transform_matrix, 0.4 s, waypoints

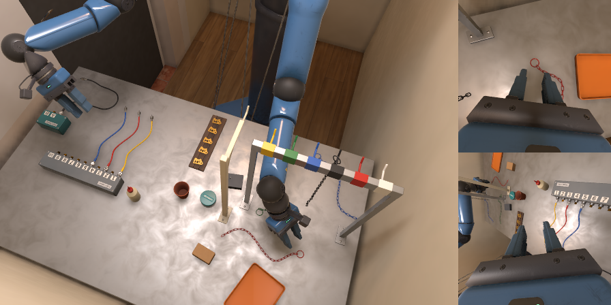R 700 -122 279, -9 64 -77, 62 -57 -54, 36. L 531 580 59, 8 57 -82, 99 -15 0, 33. Base. Camera 843 584 1119, -35 -30 -89, -66 75 0
right matrix: 0.781 0.619 -0.086 0.700 0.520 -0.568 0.638 -0.122 0.346 -0.543 -0.765 0.279; gripper: 0.036
left matrix: 0.122 0.989 0.080 0.531 0.812 -0.145 0.565 0.580 0.571 -0.004 -0.821 0.059; gripper: 0.033
base: 0.000 0.000 0.000

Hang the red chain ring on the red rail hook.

right matrix: 0.781 0.619 -0.086 0.699 0.520 -0.568 0.638 -0.122 0.346 -0.543 -0.765 0.279
left matrix: 0.119 0.989 0.084 0.538 0.808 -0.146 0.571 0.631 0.577 -0.001 -0.817 0.027
